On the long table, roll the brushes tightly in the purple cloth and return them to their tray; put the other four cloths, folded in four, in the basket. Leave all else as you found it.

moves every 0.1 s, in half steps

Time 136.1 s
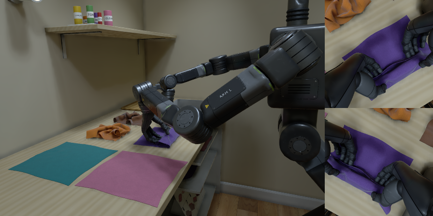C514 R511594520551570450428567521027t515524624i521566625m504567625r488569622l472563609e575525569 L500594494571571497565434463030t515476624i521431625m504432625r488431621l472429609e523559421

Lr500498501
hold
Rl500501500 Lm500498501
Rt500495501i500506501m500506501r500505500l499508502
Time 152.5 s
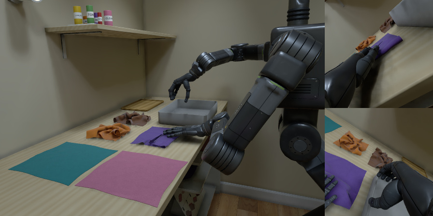C514 R520564542486599491409491542060t515509625i521584626m504584625r488585621l472587610e608509589 L522611505463591517583541463030t556396574i527357597m504346602r482355597l461380589e543578410

L489498505
L490498502
L490498502
L492498501
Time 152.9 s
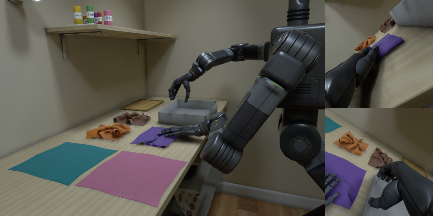C514 R520564542486599491409491542060t515509625i521584626m504584625r488585621l472587610e608509589 L520611506463591517583541463030t556396574i527357597m504346602r482355597l461380589e542577410

hold
L497498499
Le493496503
hold
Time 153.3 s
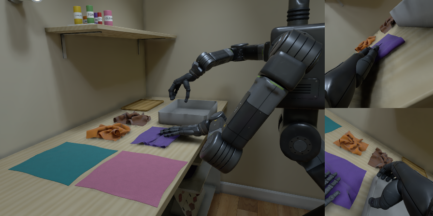C514 R520564542486599491409491542060t515509625i521584626m504584625r488585621l472587610e608509589 L519611506463591517583541463030t556396574i527357597m504346602r482355597l461380589e541577411

hold
hold
L501500497
L501502497
hold
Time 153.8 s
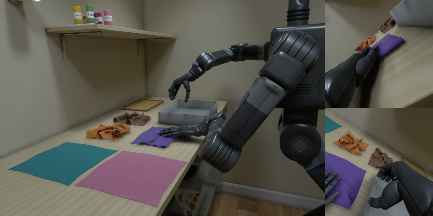C514 R520564542486599491409491542060t515509625i521584626m504584625r488585621l472587610e608509589 L519612506463591517583541463030t556396574i527357597m504346602r482355597l460380589e541577411

hold
Ll500497496
Ll500497495
hold
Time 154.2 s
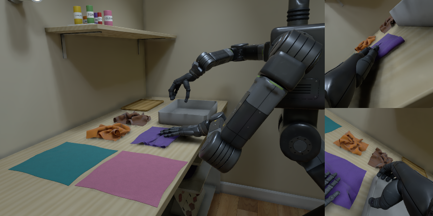C514 R520564542486599491409491542060t515509625i521584626m504584625r488585621l472587610e608509589 L519612506463591517583541463030t556396574i527357597m504346602r482355597l461379588e541577411

Ll499498497
Ll500501501
L499500498
L499502498l499498497
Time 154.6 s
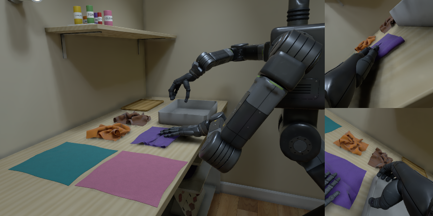C514 R520564542486599491409491542060t515509625i521584626m504584625r488585621l472587610e608509589 L519612506463591517583541463030t556396574i527357597m504346602r482355597l461380589e541577411

Ll499497495
L502502499l499497495
Ll499497496
Ll499498496
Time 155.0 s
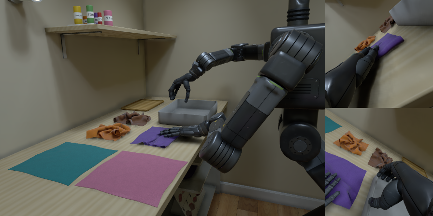C514 R520564542486599491409491542060t515509625i521584626m504584625r488585621l472587610e608509589 L519612506462591517583541463030t556396574i527357597m504346602r482355597l460378587e541577411

Ll500500498
Ll500500498
L499498498l500498496
L496500500l499497495
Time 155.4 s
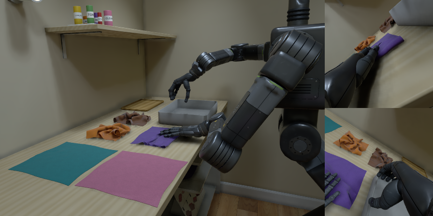C514 R520564542486599491409491542060t515509625i521584626m504584625r488585621l472587610e608509589 L519612506462591517583541463030t556396574i527357597m504346602r482355597l460378587e541577411

L490500502l499496494
L488498503l499495491
L488496503l499496494
L486498504l500498498
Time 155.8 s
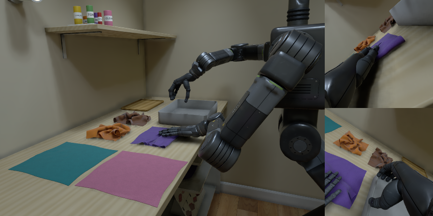C514 R520564542486599491409491542060t515509625i521584626m504584625r488585621l472587610e608509589 L517612507463591517583541463030t556396574i527357597m504346602r482355597l460375583e541576411

L485498505
L485498505l500501500
L487498506l500501501
L489498505l500502502
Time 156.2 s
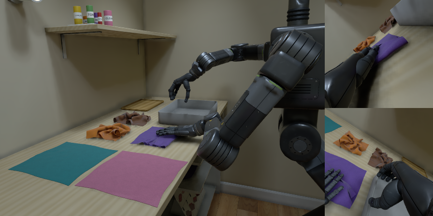C514 R520564542486599491409491542060t515509625i521584626m504584625r488585621l472587610e608509589 L514612509463591517583541463030t556396574i527357597m504346602r482355597l460376583e540576412

L490498502
L490498502
L492498501
hold
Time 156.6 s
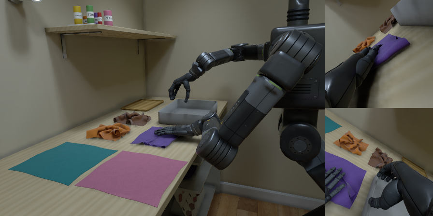C514 R520564542486599491409491542060t515509625i521584626m504584625r488585621l472587610e608509589 L512612509463591517583541463030t556396574i527357597m504346602r482355597l460377585e539575413

hold
hold
L503492497499500498500
L507488495498500494500
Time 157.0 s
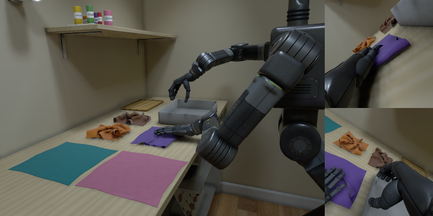C514 R520564542486599491409491542060t515509625i521584626m504584625r488585621l472587610e608509589 L512612509464592516584540463030t556396574i527357597m504346602r482355597l460377585e539575413

L508484494498500494500
L510482493498500494500
L512482493498500494500
L512480493497500493500e490492502
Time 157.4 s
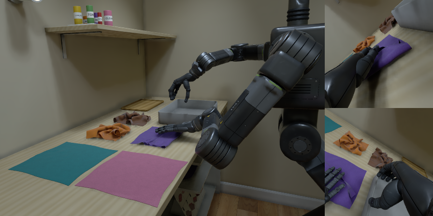C514 R520564542486599491409491542060t515509625i521584626m504584625r488585621l472587610e608509589 L514609509467593515585536462030t556396574i527357597m504346602r482355597l460377585e539575413

L512480493497500493500
L514480492497500493500
L518486490497500493500
L521488489497500493500
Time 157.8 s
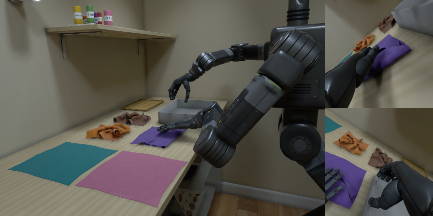C514 R520564543486599491409491542060t515509625i521584626m504584625r488585621l472587610e608509589 L518606507472595512587530461030t556396574i527357597m504346602r482355597l460377585e538574413

L523490488497500493500
L523492488497500493500
L521492489497500493500
L521492489497500493500
